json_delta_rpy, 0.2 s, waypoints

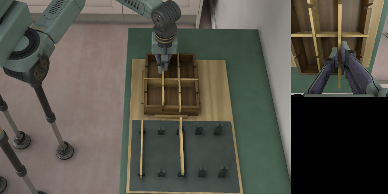R 631 202 99, 0 0 -100, -96 -27 0, 4. Camera 821 -640 1147, -16 55 -82, 96 29 0

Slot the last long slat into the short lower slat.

{"arm": {"position": {"x": 0.0, "y": 0.0, "z": -16.0}, "rotation": {"roll": 0.0, "pitch": -0.1, "yaw": 0.0}, "grip": 0.00}}
